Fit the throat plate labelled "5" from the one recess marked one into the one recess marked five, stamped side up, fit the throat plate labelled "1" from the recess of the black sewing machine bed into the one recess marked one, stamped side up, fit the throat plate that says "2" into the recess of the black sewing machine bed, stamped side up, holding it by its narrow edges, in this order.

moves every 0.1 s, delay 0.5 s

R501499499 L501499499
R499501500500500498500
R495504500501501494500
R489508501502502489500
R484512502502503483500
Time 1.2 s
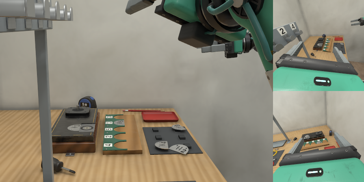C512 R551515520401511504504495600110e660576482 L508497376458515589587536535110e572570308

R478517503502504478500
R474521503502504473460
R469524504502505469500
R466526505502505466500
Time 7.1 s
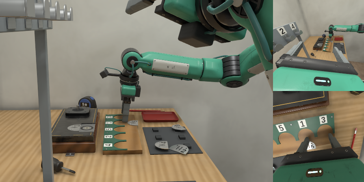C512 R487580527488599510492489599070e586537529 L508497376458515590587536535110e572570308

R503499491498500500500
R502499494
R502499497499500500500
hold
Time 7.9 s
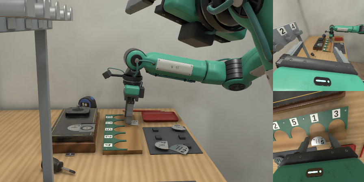C512 R490580517489599500492499600070e588540528 L508497376458515589587536535110e572570308

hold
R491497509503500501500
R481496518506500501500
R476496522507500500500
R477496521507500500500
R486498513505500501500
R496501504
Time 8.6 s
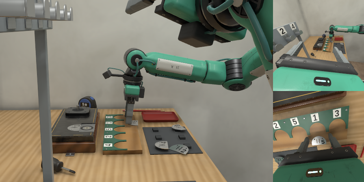C512 R490580517489599500492499600070e587540528 L508497376458515589587536535110e572570308

R501504500
R502504499
R501504499
hold
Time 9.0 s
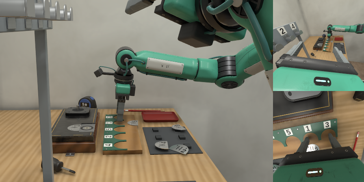C512 R480579527488599509492490599070e579537525 L508497376458515589587536535110e572570308

R504501499
R507501500
R512501500
R516501500
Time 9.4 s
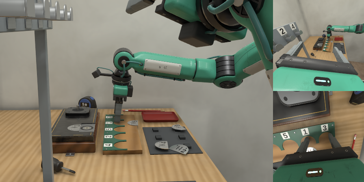C512 R480581527488599510492489599070e579538525 L509497376458515589587536535110e572570308

R515501500
R512500501
R508497500
R506494499
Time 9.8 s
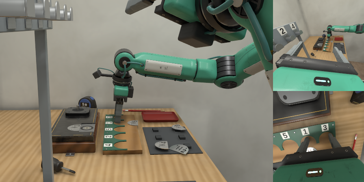C512 R481581527487599510493489599070e581538526 L508497376458515589587536535110e572570308

R505493493499499500500e500503498
R505496487497499500500
R506499482495500500500
R506500481494500500500
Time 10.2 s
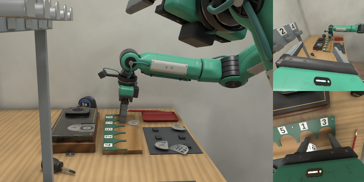C512 R486581527487599510493489599070e585538529 L509497376458515589587536535110e572570308

R506500483495500499500
R505499486496500499500
R503499490
R502499494499500500500
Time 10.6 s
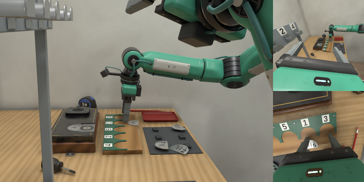C512 R488580524488599507492492599070e587539529 L509497376458515589587536535110e572570308

hold
R501498498
hold
hold
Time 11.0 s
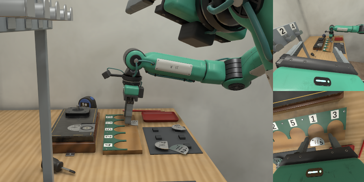C512 R490580518489599500492499600070e587540528 L508497376458515589587536535110e572570308

hold
hold
hold
R491498510503500501500
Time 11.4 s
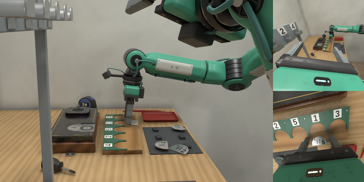C512 R490580517489599500492499600070e587540528 L508497376458515589587536535110e572570308

R482496520506500501500
R477495525507500501500
R479496523506500500500
R487498514504500500500
R496501505
R501504500501500501500 L502499499
R501504499
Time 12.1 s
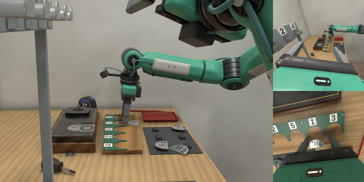C512 R485580522488599505492494599070e582538527 L509497376458515589587536535110e572570308

R500503499
R501502499
R504501499
R508501499
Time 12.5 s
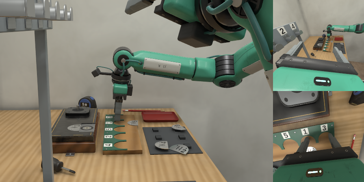C512 R480580527488599509492490599070e579537525 L508497376458515589587536535110e572570308

R512501500
R516501500
R515501500
R513501500
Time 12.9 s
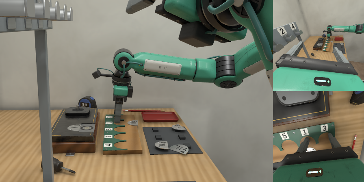C512 R480581527487599509492489599070e579537525 L509497376458515589587536535110e572570308

R509498500e503502500
R506495499
R505494494499500500500
R505496488497500500500
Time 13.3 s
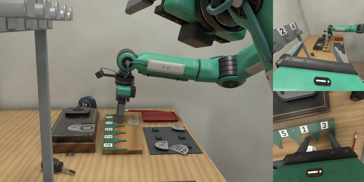C512 R484581527487599509492490599070e584537528 L508497376458515589587536535110e572570308

R506498482495500500500
R506499480495500499500
R506500482496500499500
R504499486496500500500
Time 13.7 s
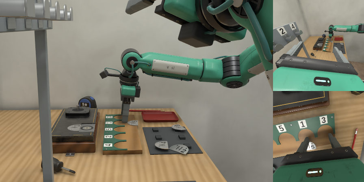C512 R487580527487599509492490599070e586538529 L508497376458515590587536535110e572570308

R503499491
R502499494
R502499497499500500500
hold
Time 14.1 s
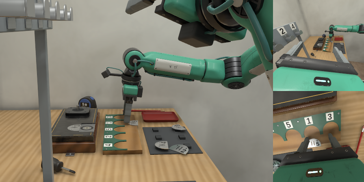C512 R489580520488599503492496600070e587539528 L509497376458515589587536535110e572570308

R501499499
hold
hold
hold
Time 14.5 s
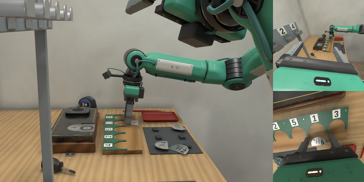C512 R490580517488599500492499600070e588540528 L509497376458515589587536535110e572570308

hold
R507499499501502500500
R513499499501503500500
R516499499500504500500
R514500499500504500500
R508502498
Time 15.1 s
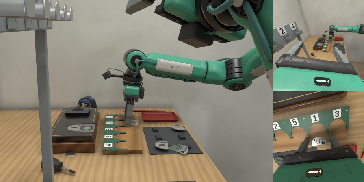C512 R490581517488599499492500600070e588540528 L508497376458515589587536535110e572570308

R503504499
R501503499
R501502499
hold
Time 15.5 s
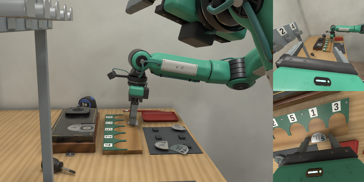C512 R495581517488599500497499600070e593540531 L509497376458515589587536535110e572570308

R501501499500500500478
hold
hold
hold
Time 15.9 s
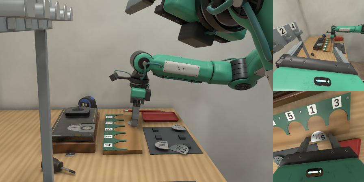C512 R496582517488599501498499600070e593540531 L509497376458515589587536535110e572570308

hold
hold
R501497499
R500493496e495503497
R498489489501499500500
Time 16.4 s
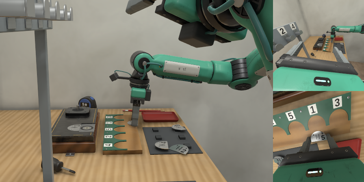C512 R496582517488599500498500600057e593540530 L509497376458515589587536535110e572570308

R496487481500498500500
R493489473500497500500
R492493468500496500500
R493497471500497500500
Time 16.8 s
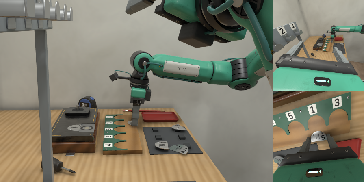C512 R496581516489599500498499600057e593541530 L508497376458515589587536535110e572570308

R495500477500498500500
R497502487500498500500
R499503494
hold
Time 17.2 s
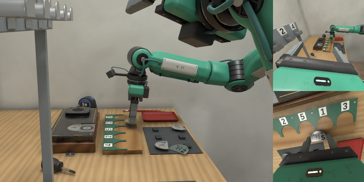C512 R493578506489599500494499600057e588542527 L509497376458515589587536535110e572570308

R501500499
hold
hold
R501498499
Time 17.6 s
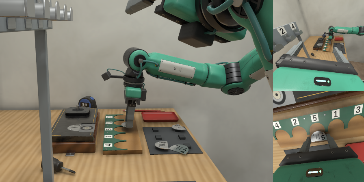C512 R491579500489599500491499600057e585544524 L508497376458515589587536535110e572570308

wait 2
R501502499
R501505499
R501506499500501501500
R501504499
R501503498
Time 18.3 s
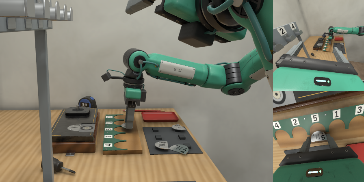C512 R491579500489599500491499600057e585544524 L508497376458515589587536535110e572570308

hold
hold
R501499500500500500510
R501499500500500500508
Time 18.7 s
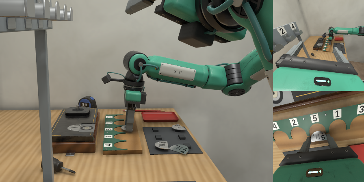C512 R491582500488599500492499600057e586544524 L508497376458515589587536535110e572570308

hold
R501499499500500500500
R502498499500500499500
R506496499500500491500
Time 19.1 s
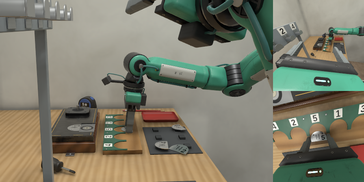C512 R491582500488599500492499600060e586545524 L508497376458515589587536535110e572570308

R512494500501500485500
R516496500501500488500e491488504
R518498500501500495465
R513500501
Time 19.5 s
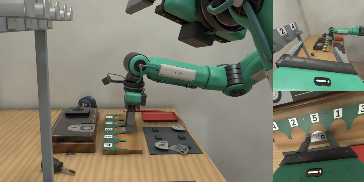C512 R492582500489599500492500600065e586545524 L508497376458515589587536535110e572570308

R506502500
R501503500
R499502499
R496501498
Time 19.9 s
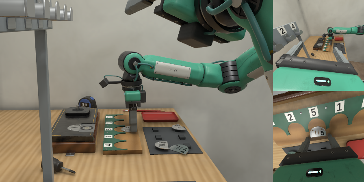C512 R497581500504600501492499600055e583541526 L508497376458515589587536535110e572570308

R492499498
R488499498
R486500498
R487499498
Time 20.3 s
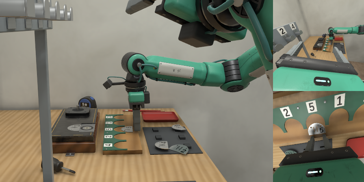C512 R498582500504600501492499600030e584541526 L508497376458515589587536535110e572570308

R489499499
R493499499
R496499499
hold
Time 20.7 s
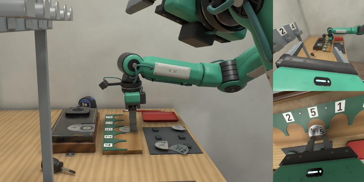C512 R494582500504600501492499600030e580541523 L508497376458515589587536535110e572570308

hold
hold
hold
hold
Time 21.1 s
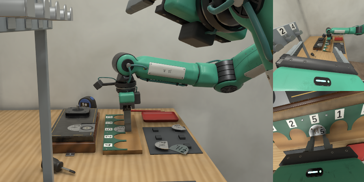C512 R491582500505600501492499600030e577541522 L509497376458515589587536535110e572570308

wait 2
R502498499
R505496499
R503491499500497501500
R498485497500494501500
R489482493499488502500
R480482490499481502500
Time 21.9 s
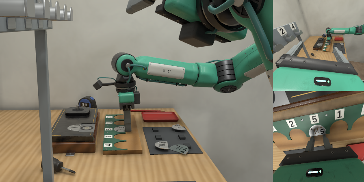C512 R491582500505600501492499600030e577541522 L509497376458515589587536535110e572570308

R473483487499475503500
R468483484500470504520
R464484482500466504500
R462485482500464504500
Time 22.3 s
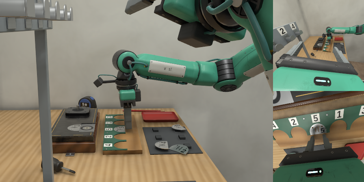C512 R490579499504600501486499599030e576539522 L509497376458515589587536535110e572570308

R462487482501464504500e468488477
R461488482501464505500
R461490481502464505500
R463491482502465505500
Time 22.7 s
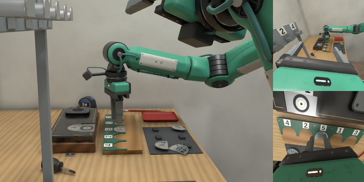C512 R478572493499600501449499586050e565534517 L508497376458515589587536535110e572570308

R467494483503468504500
R471496486503473503500
R477499489502478503500
R483501492502483503500
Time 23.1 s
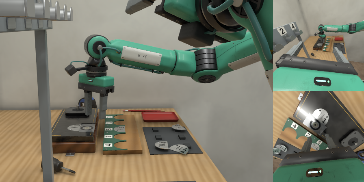C512 R461567485494600499413495548050e552527508 L508497376458515589587536535110e572570308

R491503495501490502500
R496503497500495501500
R499502498
hold
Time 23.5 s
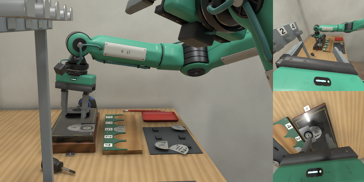C512 R447565479489599499401489506050e543521498 L508497376458515589587536535110e572570308

hold
hold
hold
hold
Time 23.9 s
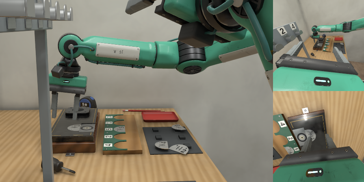C512 R443567477488599499401487492050e541520496 L509497376458515589587536535110e572570308

hold
R501504500501500500500
R501509500
R501511500
R501509500
R501508500
R501506500
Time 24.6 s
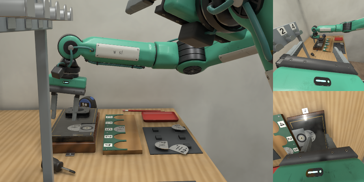C512 R443568477487599499401487492050e541521496 L509497376458515589587536535110e572570308

R501504499
R502503499
R504503499
R507503500
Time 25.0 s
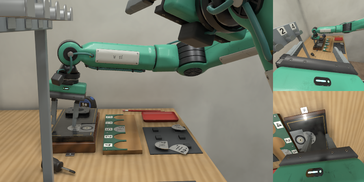C512 R443573477487599500401487492050e542522495 L508497376458515589587536535110e572570308

R512503500
R514503501
R513503501e509510507
R511503501
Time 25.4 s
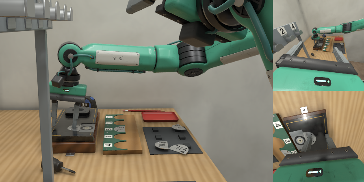C512 R443573477488599500401488492049e542522495 L509497376458515589587536535110e572570308

R508499500
R506496500
R509496500500500497500
R514497500501500494500
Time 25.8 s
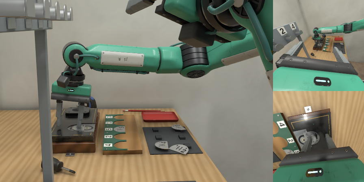C512 R448573477488599500401488492049e545525499 L509497376458515589587536535110e572570308

R516498500501500493500
R515499500500500494500
R510500500500500495500
R506500500
